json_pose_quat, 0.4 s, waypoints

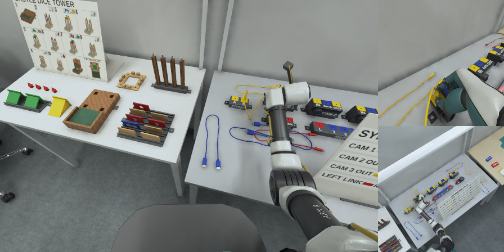R 658 -424 856, 58 20 -79, 32 -95 0, 0, tips 14 38 124, 24 57 127, 7 45 62, -10 43 56, -22 42 51. Base. Head -1 51. Camera 96 -3 1395, 58 0 -82, -1 -100 0
{"arm": {"position": [0.658, -0.424, 0.856], "rotation": [0.055, -0.934, -0.155, -0.319], "gripper": 0.000, "thumb": [0.014, 0.038, 0.124], "index": [0.024, 0.057, 0.127], "middle": [0.007, 0.045, 0.062], "ring": [-0.010, 0.043, 0.056], "little": [-0.022, 0.042, 0.051]}, "base": [0.000, 0.000, 0.000], "head": [-0.010, 0.893]}

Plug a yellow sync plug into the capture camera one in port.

{"arm": {"position": [0.659, -0.424, 0.849], "rotation": [0.087, -0.917, -0.241, -0.306], "thumb": [0.020, 0.056, 0.117], "index": [0.020, 0.036, 0.116], "little": [-0.021, 0.042, 0.051]}}
